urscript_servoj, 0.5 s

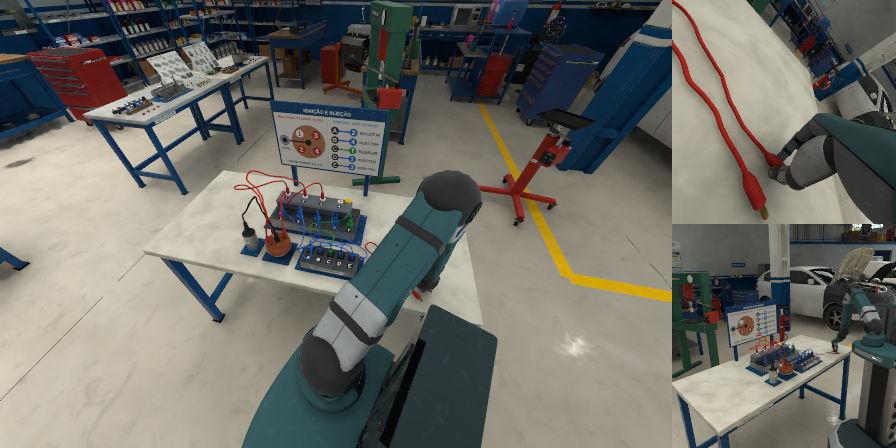R joints 104 45 125 -29 -13, -51 -463 816, -13 1 -99, -8 -100 0, 2, tips 15 35 124, 16 61 125, 7 43 66. Torso joints 673. Base. Head -57 46. Camera -16 105 1627, 38 -59 -71, -84 -54 0
servoj([1.8220, 0.7926, 2.1878, -0.4992, -0.2191])
rq_move(251)
set_thumb([0.015, 0.035, 0.124])
set_index([0.016, 0.061, 0.125])
set_middle([0.007, 0.043, 0.066])
set_torso([0.673])
set_base([0.000, 0.000, 0.0000])
set_head([-1.0005, 0.7955])

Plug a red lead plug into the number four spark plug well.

servoj([1.7894, 0.8162, 2.1901, -0.5855, -0.5336])
rq_move(254)
set_thumb([0.016, 0.045, 0.122])
set_index([0.018, 0.052, 0.122])
set_middle([0.007, 0.044, 0.063])
